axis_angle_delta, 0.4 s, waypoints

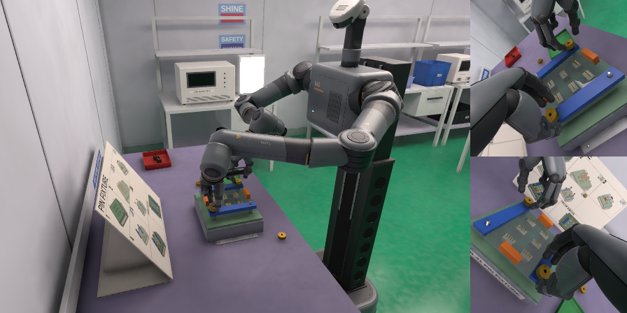R 493 33 974, 0 -1 -100, 99 10 0, 35, tips 16 20 123, 26 72 124, 6 72 124, -13 40 66. L 622 160 971, 0 1 -100, 11 99 1, 36, tips 16 -21 123, 26 -72 125, 6 -74 124, -13 -42 62. Camera 862 953 1521, -32 -84 -43, -93 36 0

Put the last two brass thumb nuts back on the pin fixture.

right position: 2.2 -4.0 0.6; rotation: 0.00 0.03 1.00 8.7; gripper: 3.4; thumb: 0.1 0.2 0.0; index: 0.0 0.0 0.0; middle: 0.0 0.0 0.0; ring: 0.0 0.0 0.0
left position: -5.8 3.0 1.7; rotation: 0.02 0.01 1.00 6.1; gripper: 3.4; thumb: 0.1 -0.1 0.0; index: 0.0 0.0 0.0; middle: 0.0 0.2 0.1; ring: 0.0 0.1 0.5
